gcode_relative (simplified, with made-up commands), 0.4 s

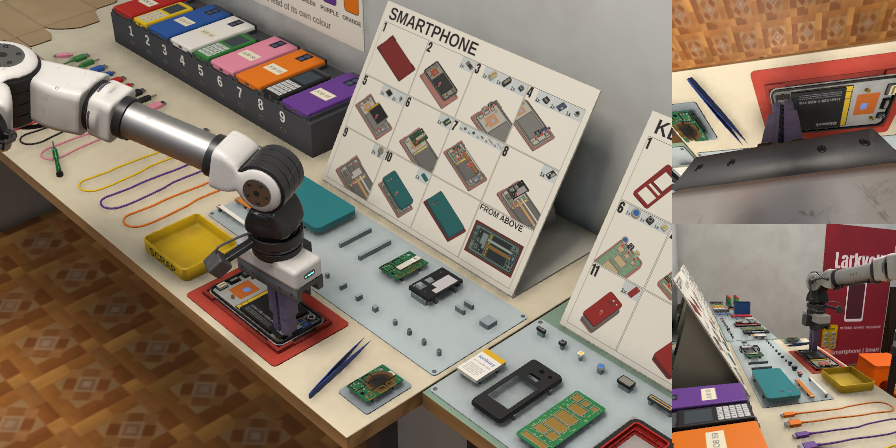R 647 -153 24, 1 0 -100, 17 99 0, 3. Camera -233 -897 949, 67 49 -56, 57 -82 -5

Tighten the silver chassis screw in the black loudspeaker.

G91 G1 X-0.1 Y-0.7 Z0.0 A0.7 B-0.1 C-49.7 S5.2
